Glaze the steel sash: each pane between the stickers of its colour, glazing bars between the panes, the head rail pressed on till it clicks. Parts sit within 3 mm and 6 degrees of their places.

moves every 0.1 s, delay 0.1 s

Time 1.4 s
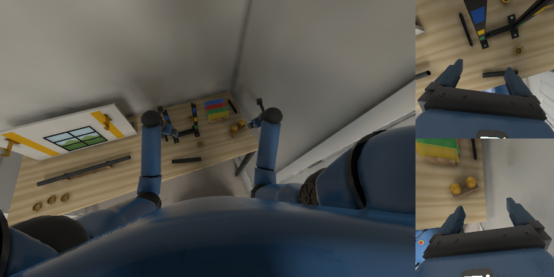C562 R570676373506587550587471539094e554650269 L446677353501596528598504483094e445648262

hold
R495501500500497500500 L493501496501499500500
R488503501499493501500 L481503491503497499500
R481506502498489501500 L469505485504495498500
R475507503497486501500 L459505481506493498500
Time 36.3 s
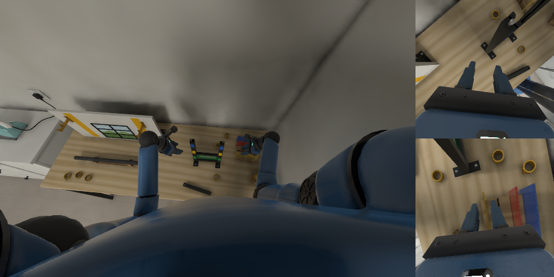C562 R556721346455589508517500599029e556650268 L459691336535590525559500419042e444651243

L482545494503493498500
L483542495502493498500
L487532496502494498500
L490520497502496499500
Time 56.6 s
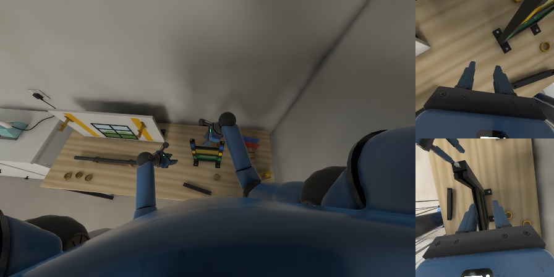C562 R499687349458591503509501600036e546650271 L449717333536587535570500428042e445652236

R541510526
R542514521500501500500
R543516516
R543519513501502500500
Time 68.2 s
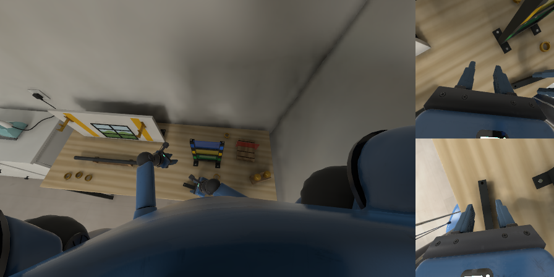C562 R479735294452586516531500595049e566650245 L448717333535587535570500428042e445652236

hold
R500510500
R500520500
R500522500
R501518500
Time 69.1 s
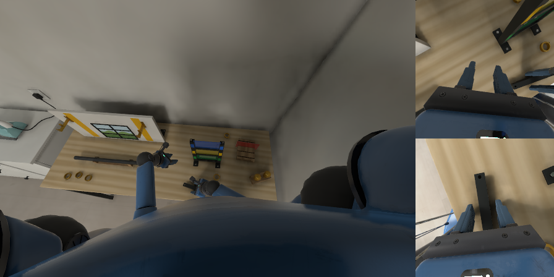C562 R479745294452586516531500595049e562651247 L448717333536587535570500428042e445652236

R500500500500500500460
R500500500500500500460
R500500500500500500460
R500500500500500500460
R500500500500500500469
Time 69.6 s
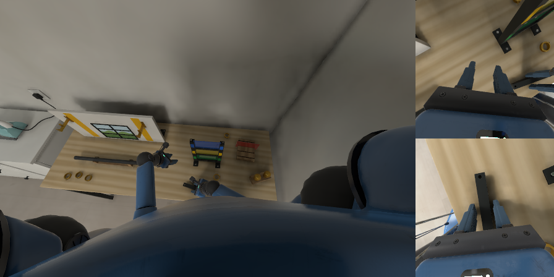C562 R479745294452586516531500595032e562651247 L448717333536587535570500428042e445652236

hold
hold
hold
R501486501
R502471503500499500500
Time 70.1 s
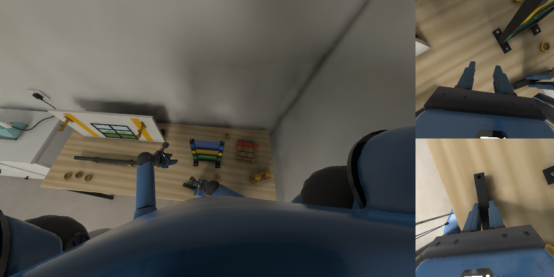C562 R479744294452587516531500595022e564650247 L448717333536587535570500428042e445652236

R503460510500497500500
R506453517500496500500
R508452522500496500500
R509454524500496500500
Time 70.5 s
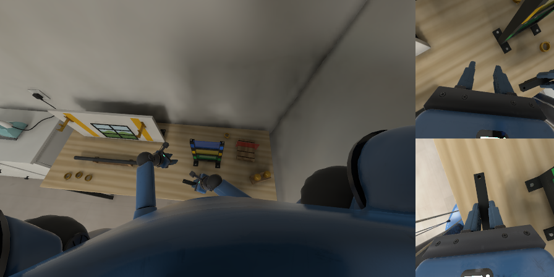C562 R481726300452587513527500596022e566649241 L448717333536587535570500428042e445652236

R509454525500496500500
R509454526501496500500
R509454526501496500500
R509454525500496500500
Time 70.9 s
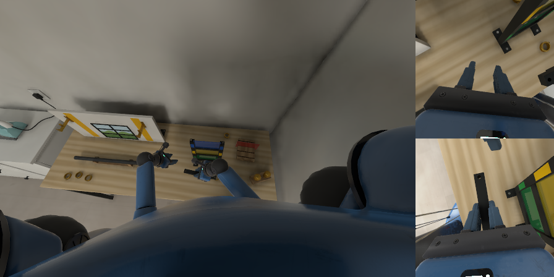C562 R485708309451586511521500598022e563650240 L448717333536587535570500428042e445652236

R509454526500496500500
R509455527500496500500
R509457527500496500500
R509461527500496500500
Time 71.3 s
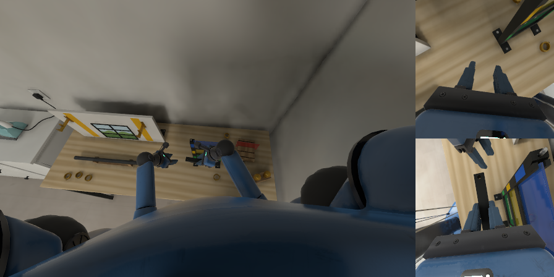C562 R489687321450586508515500599022e556651247 L448717333536587535570500428042e445652236

R507468524500497499500
R505475519500498500500
R504483513500498500500
R503490508
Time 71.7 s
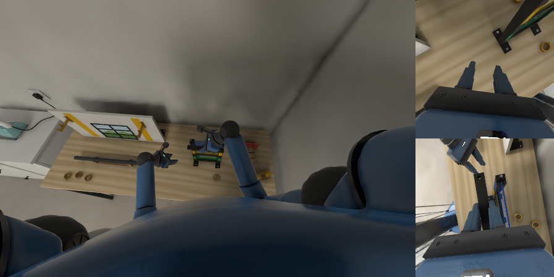C562 R493673330450587505511500599022e550651258 L449717333536587535570500428042e445652235

R501495504
hold
hold
hold
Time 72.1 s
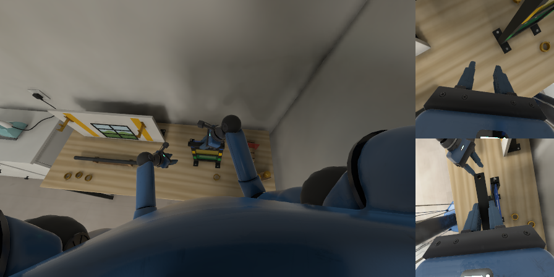C562 R493671333450587505510500600022e549651261 L448717333536587535570500428042e445652236

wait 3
R501499506
R501500513
R502500516
R502501516
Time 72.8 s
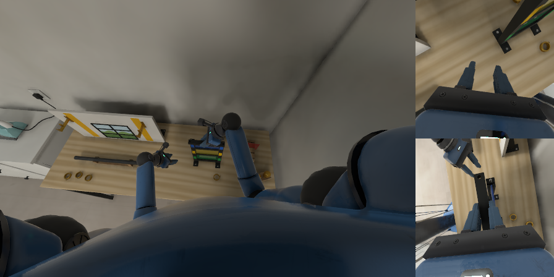C562 R494671337450587505509500600022e548651264 L448717333535587535570500428042e445652236

R501503512
R501505507
R501505503
R500505501
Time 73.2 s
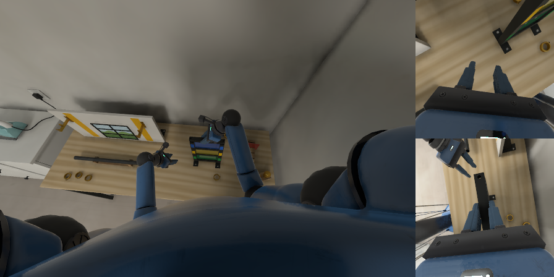C562 R494673341450587505509500600022e547651268 L448717333536587535570500428042e445652235

R500506500
R500507499
hold
R500501500
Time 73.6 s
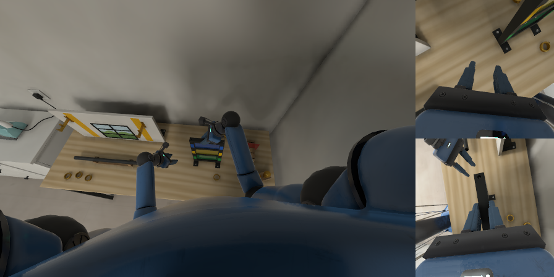C562 R494675341450586505510500600022e547651267 L448717333536587535570500428042e445652236

hold
hold
R500505500
R500509500
R500513500
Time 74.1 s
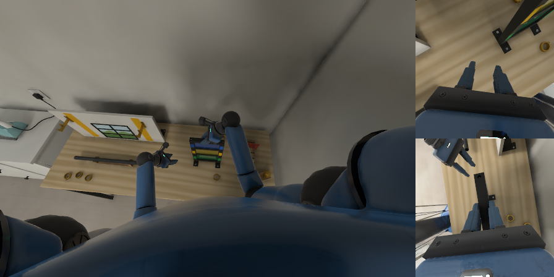C562 R494676342450586505509499600022e547651267 L448717333535587535570500428042e445652236

R500516500
R500516500
hold
hold
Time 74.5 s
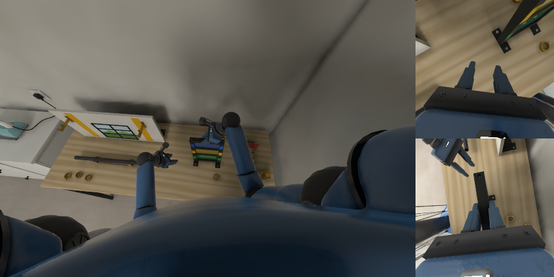C562 R494677342449586505509500600022e547651268 L448717333535587535570501428042e445652236

hold
R500507500
R500503500
R500500500
R500498500
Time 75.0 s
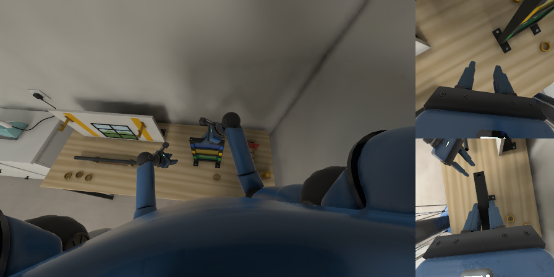C562 R494677342449586505509500600022e548651266 L448717333536587535570500428042e445652236

R500497500
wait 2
R500498500
R500500500500500499526
hold
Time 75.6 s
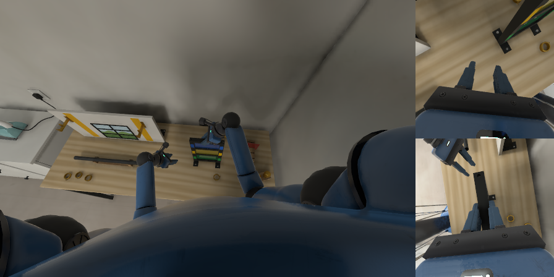C562 R494677342450586505509500600022e547651266 L448717333535587535570500428042e445652236

hold
hold
hold
hold
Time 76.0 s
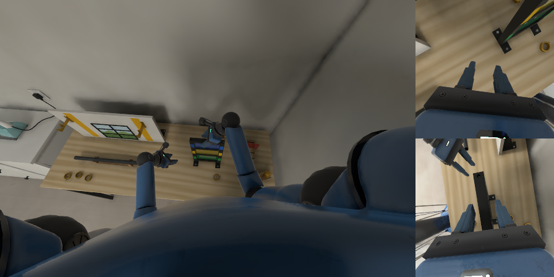C562 R494677342450587505509500600048e548651266 L449717333536587535570500428042e445652235

R500500499
hold
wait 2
R500489499
R500477496
